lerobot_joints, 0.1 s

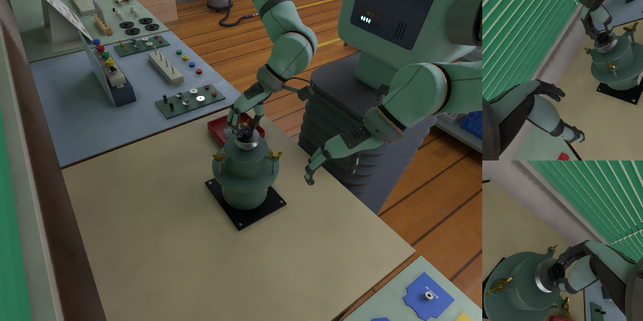R joints 110 25 -110 102 91 -82 148, 463 -2 242, 0 0 -100, 95 -30 0, 19, tips 5 24 103, 21 56 105, 6 56 105. L joints 95 82 -105 132 66 -51 82, 419 215 273, 0 0 -100, -94 35 0, 70, tips 13 2 105, 20 -81 105, 5 -81 105. Torso joints 355. Base. Camera 761 421 686, -38 -57 -73, -84 54 2
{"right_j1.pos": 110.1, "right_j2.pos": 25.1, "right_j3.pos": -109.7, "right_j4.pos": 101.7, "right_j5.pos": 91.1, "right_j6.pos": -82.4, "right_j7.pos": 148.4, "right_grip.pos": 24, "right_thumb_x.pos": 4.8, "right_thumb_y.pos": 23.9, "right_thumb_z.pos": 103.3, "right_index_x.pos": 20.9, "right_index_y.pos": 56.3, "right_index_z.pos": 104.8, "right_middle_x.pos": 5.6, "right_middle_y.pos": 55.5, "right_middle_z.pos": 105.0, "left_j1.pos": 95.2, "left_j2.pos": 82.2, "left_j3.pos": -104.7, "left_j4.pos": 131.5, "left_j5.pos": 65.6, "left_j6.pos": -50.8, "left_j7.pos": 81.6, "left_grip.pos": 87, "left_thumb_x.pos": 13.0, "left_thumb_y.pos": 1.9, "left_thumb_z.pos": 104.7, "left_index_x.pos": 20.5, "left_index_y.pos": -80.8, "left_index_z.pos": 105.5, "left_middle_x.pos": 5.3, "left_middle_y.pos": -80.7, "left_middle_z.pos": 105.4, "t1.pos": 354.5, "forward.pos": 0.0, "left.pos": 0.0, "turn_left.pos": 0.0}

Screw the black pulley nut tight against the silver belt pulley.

{"right_j1.pos": 110.1, "right_j2.pos": 25.0, "right_j3.pos": -109.6, "right_j4.pos": 101.5, "right_j5.pos": 91.4, "right_j6.pos": -82.3, "right_j7.pos": 148.2, "right_grip.pos": 29, "right_thumb_x.pos": 4.8, "right_thumb_y.pos": 21.5, "right_thumb_z.pos": 103.4, "right_index_x.pos": 20.8, "right_index_y.pos": 58.6, "right_index_z.pos": 104.9, "right_middle_x.pos": 5.6, "right_middle_y.pos": 57.4, "right_middle_z.pos": 105.0, "left_j1.pos": 95.2, "left_j2.pos": 82.2, "left_j3.pos": -104.7, "left_j4.pos": 131.5, "left_j5.pos": 65.6, "left_j6.pos": -50.8, "left_j7.pos": 81.7, "left_grip.pos": 87, "left_thumb_x.pos": 13.1, "left_thumb_y.pos": 1.8, "left_thumb_z.pos": 104.7, "left_index_x.pos": 20.4, "left_index_y.pos": -80.8, "left_index_z.pos": 105.5, "left_middle_x.pos": 5.3, "left_middle_y.pos": -80.5, "left_middle_z.pos": 105.4, "t1.pos": 354.6, "forward.pos": 0.0, "left.pos": 0.1, "turn_left.pos": 0.0}
